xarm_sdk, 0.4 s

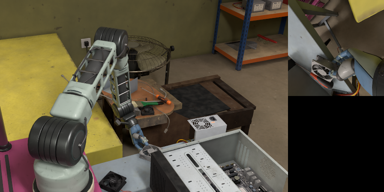R 678 223 453, 32 -95 -4, -2 3 -100, 19, tips 14 25 104, 20 56 105, 6 56 105, -9 36 47, -18 35 43. Camera 160 -904 1453, 35 79 -51, 92 -40 2
arm.set_servo_cartesian([678.1, 222.7, 453.3, -92.1, -0.5, -161.3])
arm.set_gripper_position(197)
arm.move_thumb(13.6, 24.8, 104.0)
arm.move_index(20.0, 56.0, 105.2)
arm.move_middle(5.8, 56.1, 105.4)
arm.move_ring(-8.8, 35.6, 47.0)
arm.move_little(-18.5, 35.4, 42.7)

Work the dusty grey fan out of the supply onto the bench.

arm.set_servo_cartesian([678.3, 222.7, 453.2, -92.1, -0.5, -161.3])
arm.set_gripper_position(284)
arm.move_thumb(12.6, 15.7, 105.0)
arm.move_index(20.1, 63.2, 105.4)
arm.move_middle(5.7, 63.2, 105.5)
arm.move_ring(-8.8, 33.6, 54.1)
arm.move_little(-18.4, 34.2, 48.0)
